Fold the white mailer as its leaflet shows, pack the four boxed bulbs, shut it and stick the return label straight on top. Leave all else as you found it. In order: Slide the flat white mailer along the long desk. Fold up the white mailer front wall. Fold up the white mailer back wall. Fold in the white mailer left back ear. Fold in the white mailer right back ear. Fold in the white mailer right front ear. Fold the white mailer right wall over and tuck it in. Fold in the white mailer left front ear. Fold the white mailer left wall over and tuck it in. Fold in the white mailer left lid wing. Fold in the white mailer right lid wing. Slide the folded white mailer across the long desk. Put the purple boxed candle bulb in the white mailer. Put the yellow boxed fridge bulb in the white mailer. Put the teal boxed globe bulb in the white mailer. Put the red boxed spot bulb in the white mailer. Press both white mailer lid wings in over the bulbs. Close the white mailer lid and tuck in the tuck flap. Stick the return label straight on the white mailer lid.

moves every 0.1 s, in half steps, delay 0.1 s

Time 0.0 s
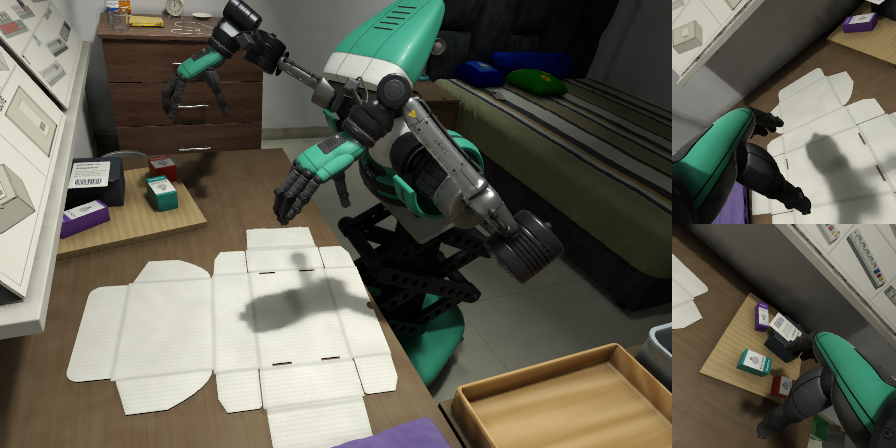C534 R435603492500600500409500459096t515488623i521606624m504606625r487607622l472604602e460591580 L503606409501600501591499541096t515512623i521394624m504394625r487393622l472396602e589608398

hold
R502490501e497504492 L502490501
R506472502499500502500e493510484 L506474502499500502500e498484499
R507452503e495508474 L507456505e490476498
R505452504499500502500e500504474 L506454502499500502500e486476497
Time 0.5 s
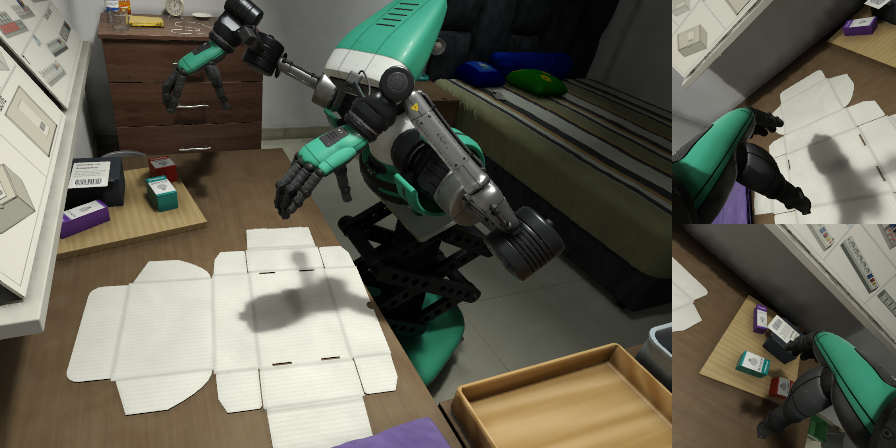C534 R435597492499600499409499459096t515488623i521606624m504606625r487607622l472604602e459592577 L504601409500600500591500541096t515512623i521394624m504394625r487393622l472396602e588606398

R502462501e505492483 L502462501e493472501
R500466500e509482488 L500466500e501466503
R500464500e510482485 L499460502e499462504
R498462499e512484481 L498460499e494462504
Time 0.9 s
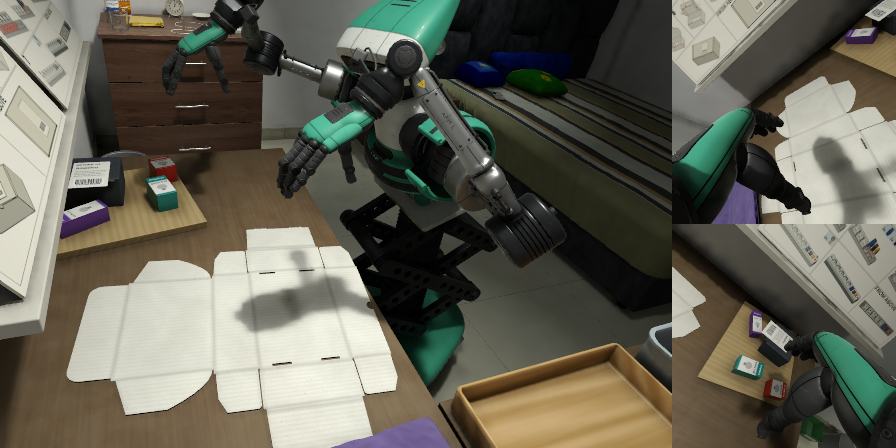C534 R436587492498600499409498459096t515488623i521606624m504606625r487607622l472604602e460589573 L504590409499600500591501541096t515512623i521394624m504394625r487393622l472396602e587598398

R496468499501500498500e512486481 L496468499501500498500e496466505
R494482498e511496483 L494480498e500472504
R494500498501500498500e506514481 L494496498501500498500e495494502
Re501516486 Le494506500
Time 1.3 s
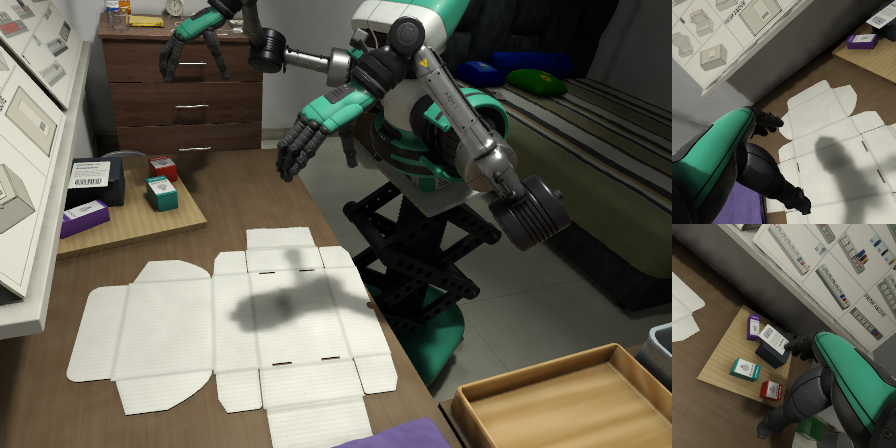C534 R435584492500600500409500459096t515488623i521606624m504606625r487607622l472604602e462588569 L503588409501600501591499541096t515512623i521394624m504394625r487393622l472396602e587593399

R498506499
hold
hold
hold
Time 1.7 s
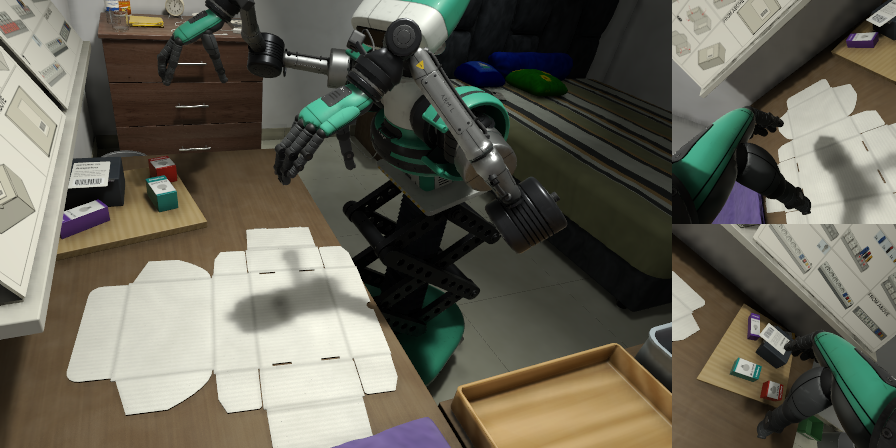C534 R434584492500600500409500459096t515488623i521606624m504606625r487607622l472604602e462590568 L503588409501600500591499541096t515512623i521394624m504394625r487393622l472396602e586594399

B498504500
B495510499
B492518497
B489525497
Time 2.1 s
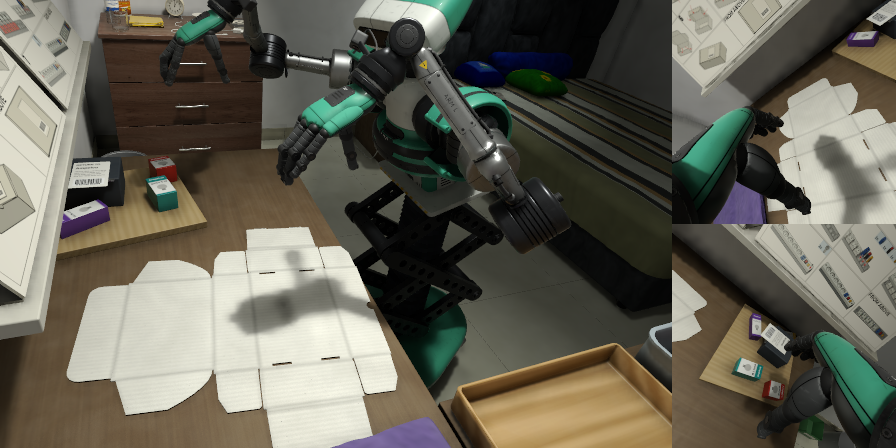C534 R437584490500600499409500459096t515488623i521606624m504606625r487607622l472604602e466590566 L505588406501600500591499541096t515512623i521394624m504394625r487393622l472396602e589594396

B487531496
B484536495
B482541494
B480544494
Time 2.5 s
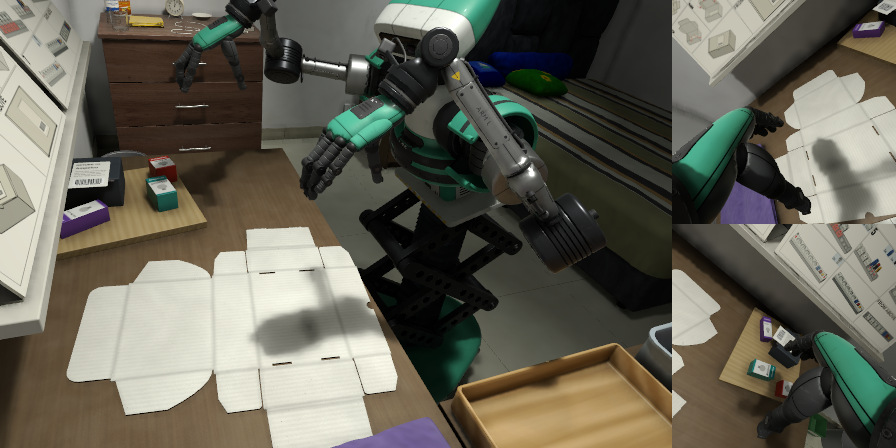C534 R449584481500600499408500460096t515488623i521606624m504606625r487607622l472604602e479590556 L516588396501600500592499539096t515512623i521394624m504394625r487393622l472396602e599594385

B479547494
B479549494
B479550493
B479549493
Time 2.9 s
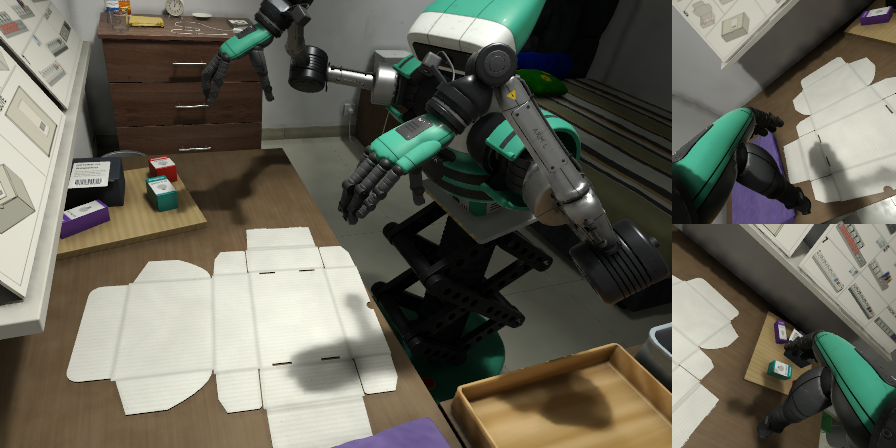C534 R468584466500600500407499462096t515488623i521606624m504606625r487607622l472604602e496590543 L532588380501600500593499537096t515512623i521394624m504394625r487393622l472396602e614594369

B479546494
B481543495
B483539495
B485534495
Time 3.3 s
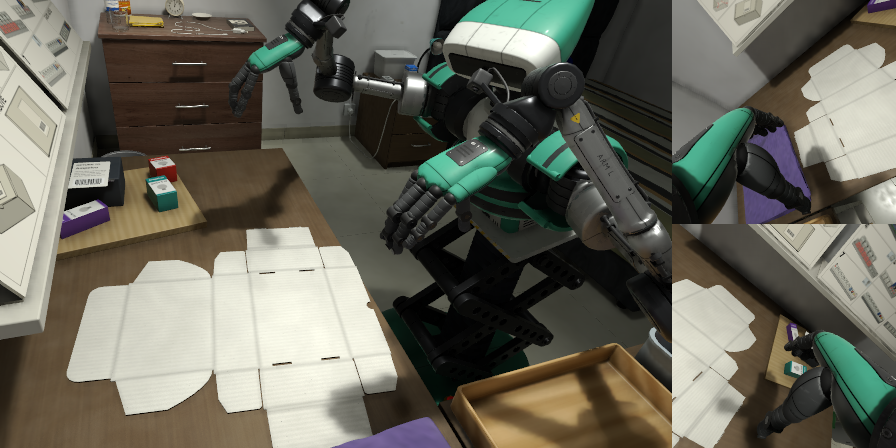C534 R480584455499600500407499464096t515488623i521606624m504606625r487607622l472604602e511590530 L544587368500600500593499536096t515512623i521394624m504394625r487393622l472396602e626594354

R497500501 B487528496
B491522497
B494515498
B497507499
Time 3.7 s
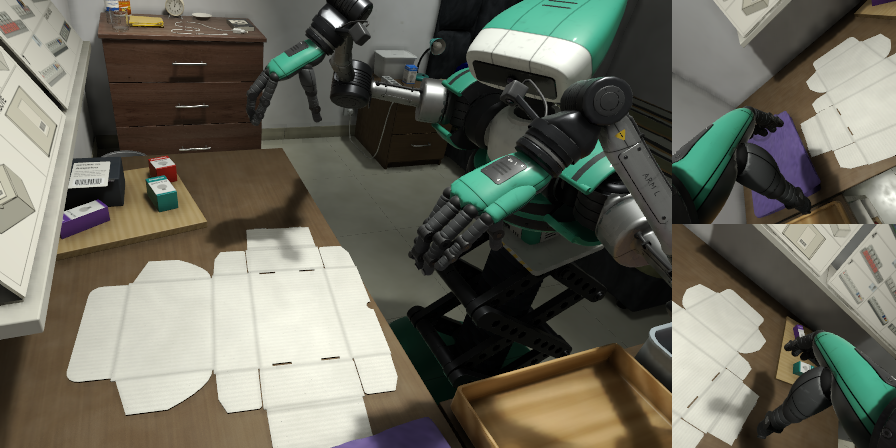C534 R488584449499600500406499465096t515488623i521606624m504606625r487607622l472604602e519590524 L550587361500600501594499535096t515512623i521394624m504394625r487393622l472396602e632594347

hold
hold
hold
Re500516485
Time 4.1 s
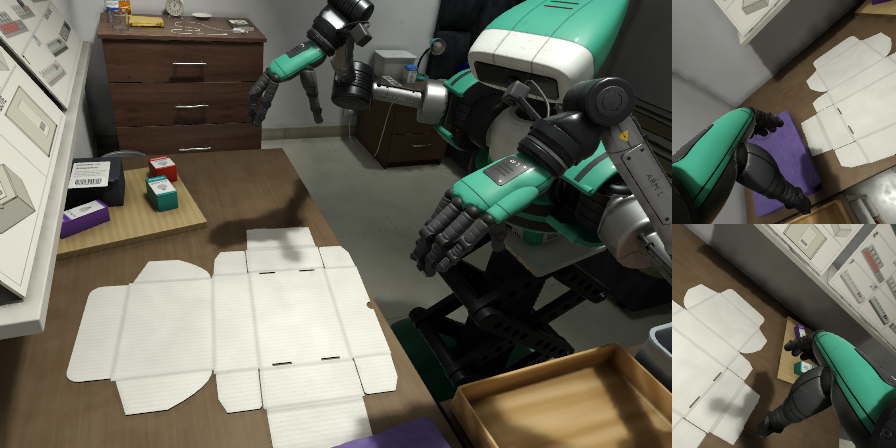C534 R487584449500600499406499465096t515488623i521606624m504606625r487607622l472604602e520590523 L550587362501600500594499535096t515512623i521394624m504394625r487393622l472396602e632594346

Re500530472
Re501532466
hold
hold
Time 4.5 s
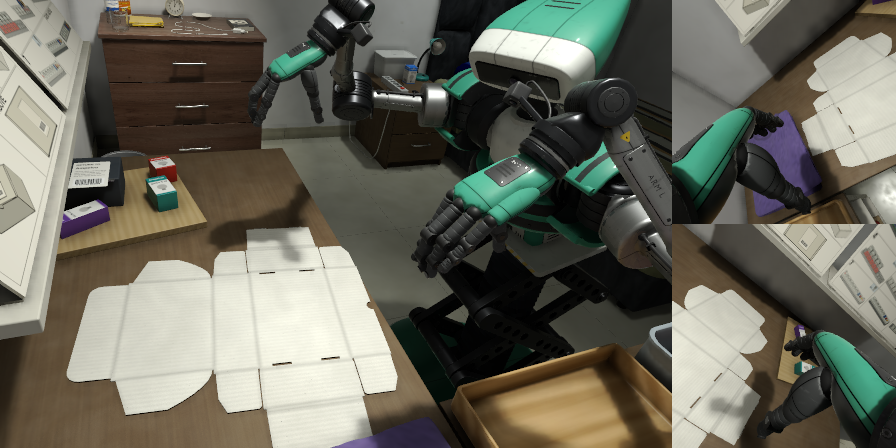C534 R487584449500600499407500464096t515488623i521606624m504606625r487607622l472604602e520595518 L550588361501600500594499535096t515512623i521394624m504394625r487393622l472396602e633594346

hold
hold
hold
R484532496495492507500e499516534 L464528494499506508500
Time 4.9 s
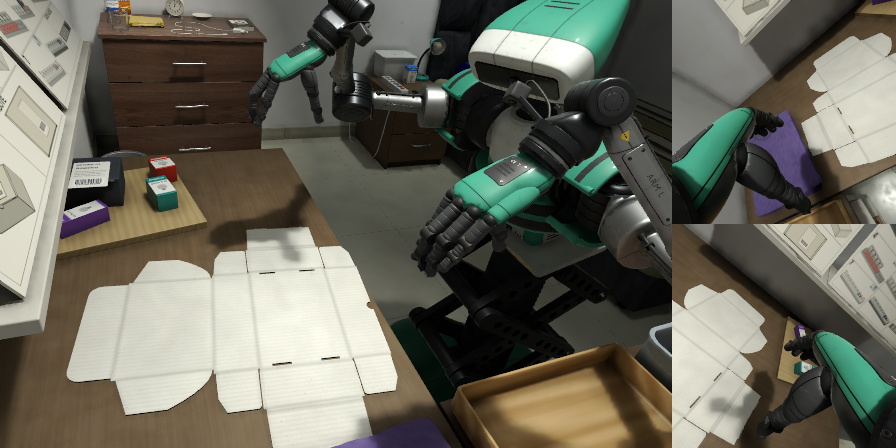C534 R487584449499600499407498464096t515488623i521606624m504606625r487607622l472604602e520595518 L549588361500600500594500534096t515512623i521394624m504394625r487393622l472396602e632594347

R468564494490484513500e499528568 L429556489499514514500
R462580493488480514500e504544571 L415568487498516516500
R462580493487480516500e509556558 L413566485497516518500
R464576492487478516500e514568545 L414564483498516521500
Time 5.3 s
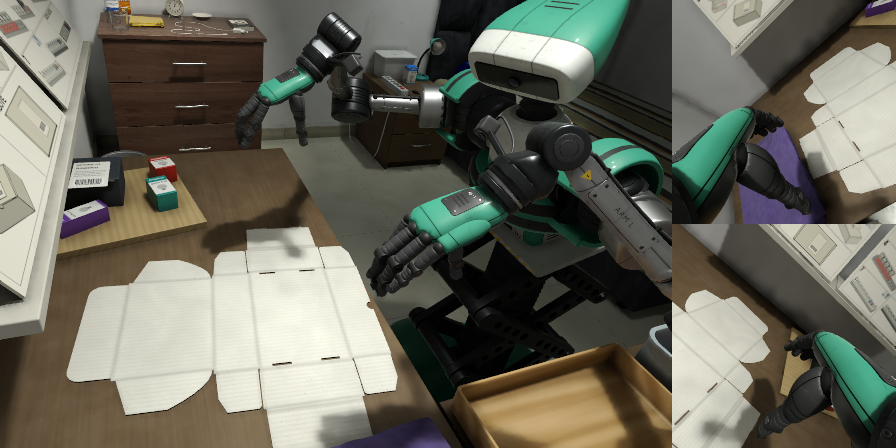C534 R479599447489599491413486453096t515488623i521606624m504606625r487607622l472604602e521604531 L533600359489599499596510524096t515512623i521394624m504394625r487393622l472396602e632598347

R464578492487480516500 L416568484498516521500
R462578491487480516500 L415568486496516520500
R462578493487480516500 L415568486496516520500
R462576493487480516500 L413568485498516521500
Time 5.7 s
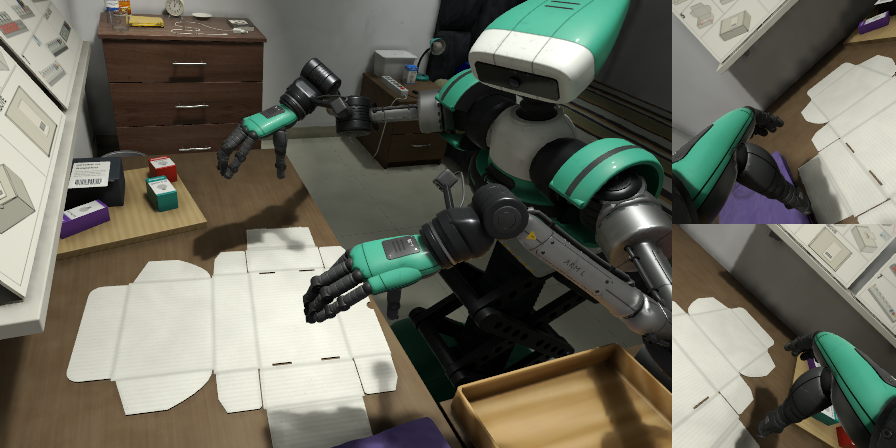C534 R471616445479596480424472442096t515488623i521606624m504606625r487607622l472604602e525617539 L514615355476597500596524512096t515512623i521394624m504394625r487393622l472396602e627606348

R462576491487480516500 L413568485498516521500
R462578493487480516500 L414568483496514520500
R462580493487480516500 L414566483496514520500
R464578494490482515500 L415568486496516520500
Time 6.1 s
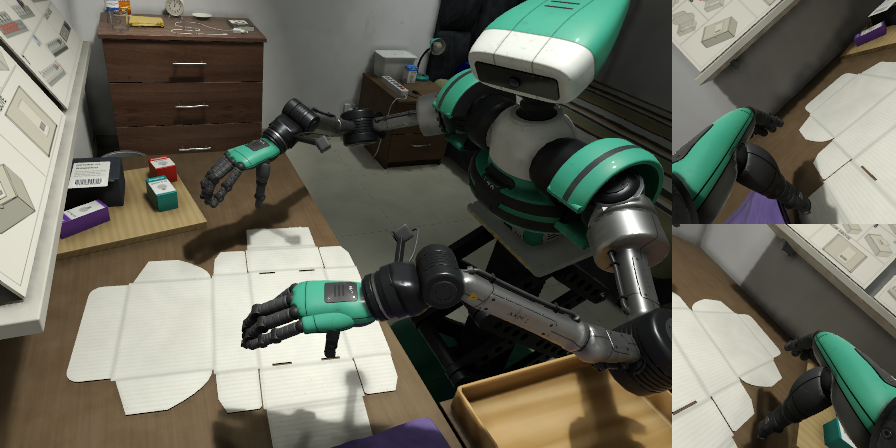C534 R462632443472591468438458434096t515488623i521606624m504606625r487607622l472604602e530626544 L495629352463593502593537501096t515512623i521394624m504394625r487393622l472396602e617615351

R468574494490484513500 L415568486496516520500
R481566493492490510500 L426570486497512518500
R495558496496494505500 L442570490499510514500
R503544497 L467564496498506510500e472524521
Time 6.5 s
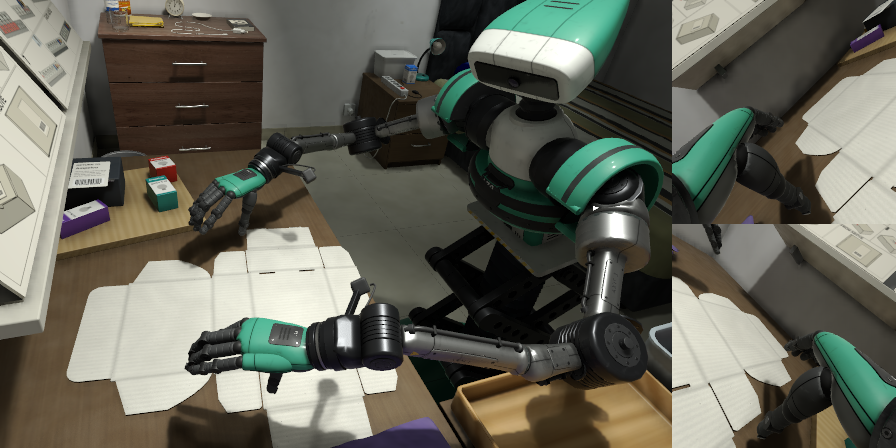C534 R458647441469587462447450431096t515488623i521606624m504606625r487607622l472604602e533631545 L479644350452588505587548491096t515512623i521394624m504394625r487393622l472396602e604623358

R503534499 L490554503
R503524499 L501542503
R502520501 L501530503
R500514500 L500514500
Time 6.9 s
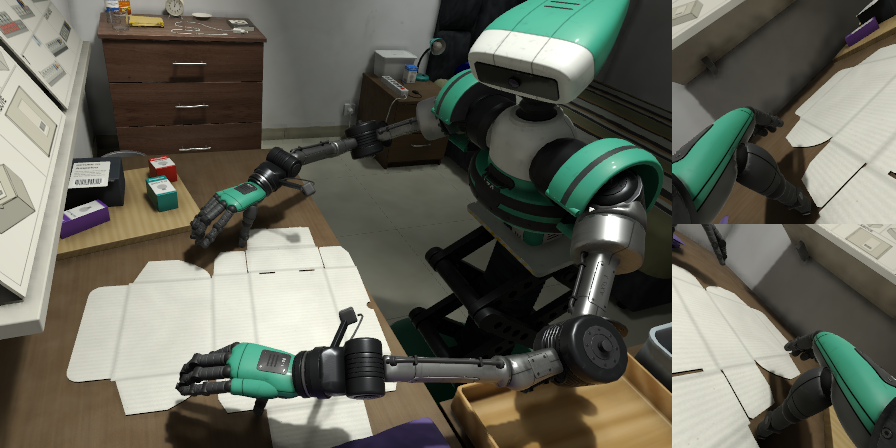C534 R458652441468587461447450431096t515488623i521606624m504606625r487607622l472604602e534633545 L478654350450587505586550490096t515512623i521394624m504394625r487393622l472396602e604626360

hold
hold
hold
hold
R500512500497500501500t501498500e517528490
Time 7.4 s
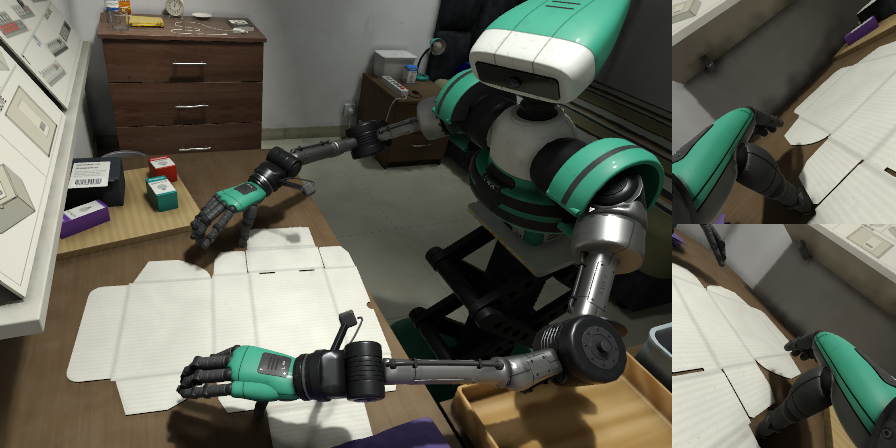C534 R458652441469587462447451431096t515489623i521606624m504606625r487607622l472604602e534633544 L478654350451587505586550490096t515512623i521394624m504394625r487393622l472396602e604627360

Re527548476 L498502499
Re529552471
Re530548467
R498512499t502498499e533546461
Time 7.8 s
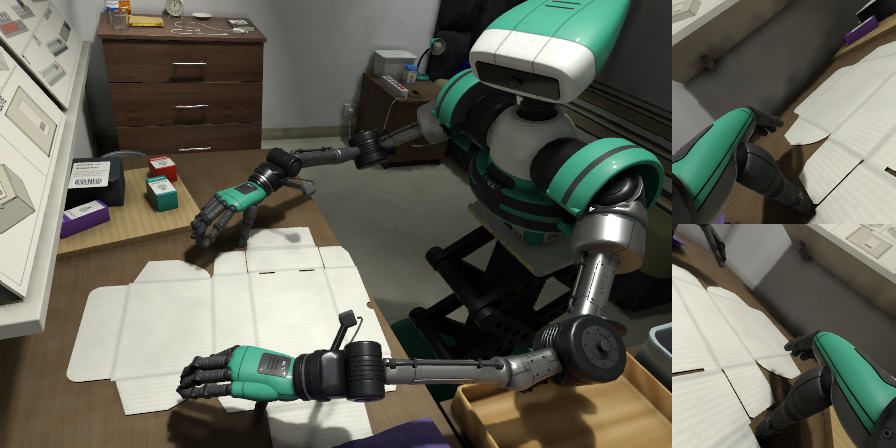C534 R458652441469587461447450431096t514489623i521606624m504606625r487607622l472604602e539642538 L478654350451587505586550490096t515512623i521394624m504394625r487393622l472396602e603627360

Re529538466
Rt502498499
R498514499 Lt499501500
Rt502498500
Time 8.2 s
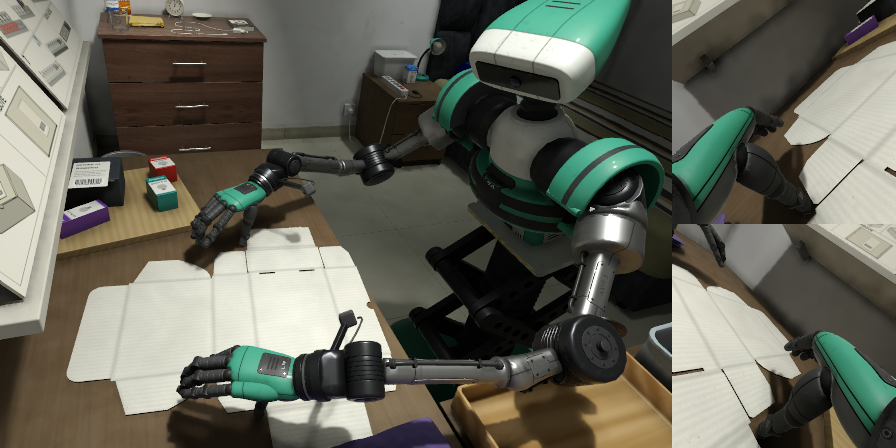C534 R458652441469587461447450431096t515488623i521606624m504606625r487607622l472604602e542646534 L478654350451587505586549490096t515512623i521394624m504394625r487393622l472396602e603626360

Rt502498500
hold
hold
R507514494497502501500 L509502510
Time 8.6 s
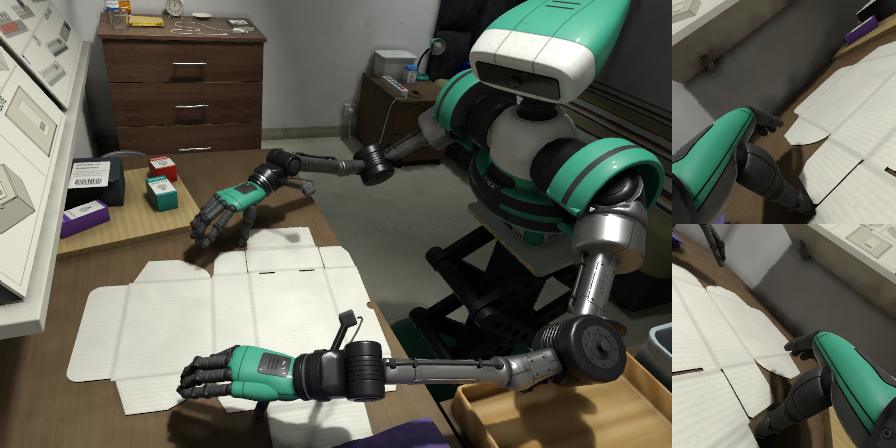C534 R458652441469587462447450431096t515488623i521606624m504606625r487607622l472604602e542646534 L478654350451587505586549490096t515512623i521394624m504394625r487393622l472396602e603626360

R516512493 L521500523500498500500
R522514509499502502500 L531500540
R525514529497504501500t506496499 L536500549
R525512545497506501500t507493498 L541500553t502502500
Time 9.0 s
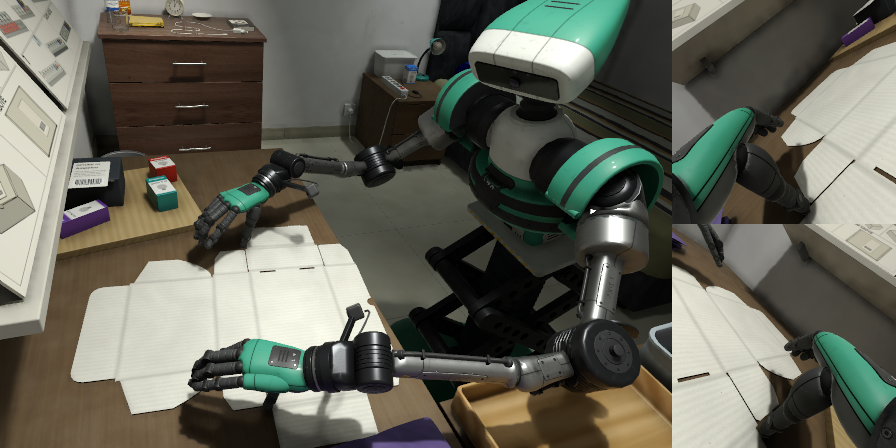C534 R461652442467586462447450432096t512493624i521606624m504606625r487607622l472604602e545648537 L483654356451587504586549490096t513511623i521394624m504394625r487393622l472396602e612627357

R524512553498506499500t506490497 L542500556502498501500
R523514555500506500500t504489496 L542502558t505502500
R525514555t503488496 L542502558
R525514555501504498500t501488495 L542502558500498500500t506501500
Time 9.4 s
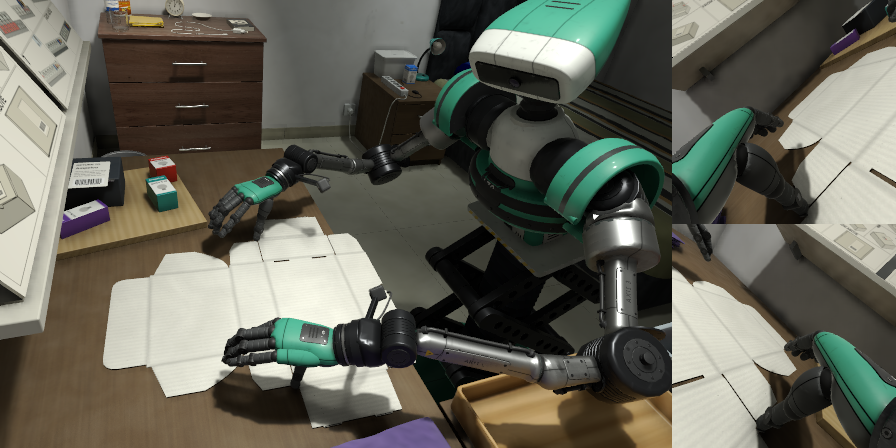C534 R466652453465586463444449435096t518493624i521606624m504606625r487607622l472604602e551650547 L493654367450587504586550491096t511513623i521394624m504394625r487393622l472396602e622628355

R524514553501506498500t500487495 L542502558t507501500
R524514553500506500500t500487495 L540502557502498501500
R524514553500504500500t500489496 L540502555t506500500
R524516548500504500500t498490496 L536502549t506500500
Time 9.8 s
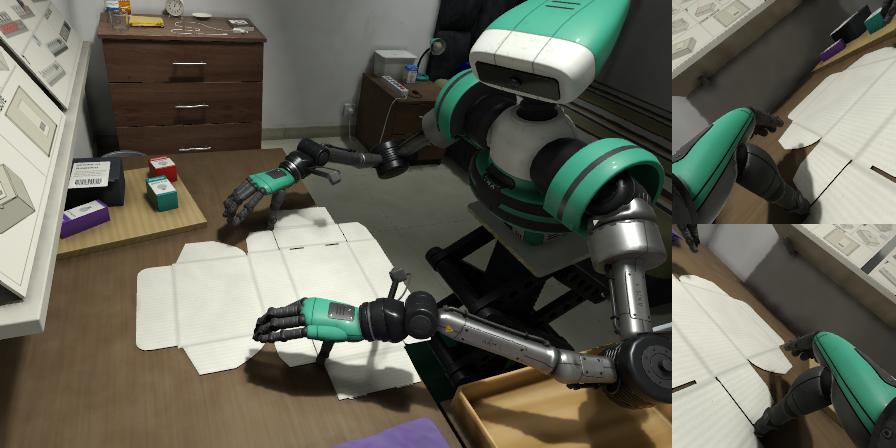C534 R471652464464586464442449437096t519488623i521606624m504606625r487607622l472604602e558649557 L502654379450587503586550492096t514513623i521394624m504394625r487393622l472396602e629630356

R518514542t497490496 L529502542501498498500
R509508525t497489495 L514494525
R507500516500498500500t497489495 L504486512501502498500t504499500
R533498526503480499500t497492496e512468550 L504488532495522491500t503498500
